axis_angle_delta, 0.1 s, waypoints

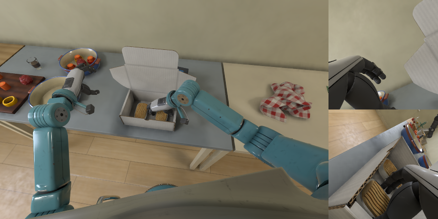R 467 -57 25, 19 -11 -97, 32 95 -4, 68, tips 15 3 124, 21 86 126, 4 86 125. L 572 194 175, 61 -27 -74, -78 -2 -63, 68, tips 15 -5 125, 21 -88 126, 4 -88 126. Base. Camera 130 -12 573, 54 -10 -83, -17 -98 0

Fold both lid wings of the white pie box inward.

right position: 0.0 0.0 0.2; rotation: 0.31 0.12 -0.94 0.5; gripper: 6.8; thumb: 0.0 0.2 0.0; index: 0.0 0.3 0.0; middle: 0.0 0.2 0.0
left position: 0.0 0.0 0.0; rotation: 0.62 -0.11 -0.77 1.0; gripper: 6.9; thumb: 0.0 0.0 0.0; index: 0.0 0.0 0.0; middle: 0.0 0.0 0.0
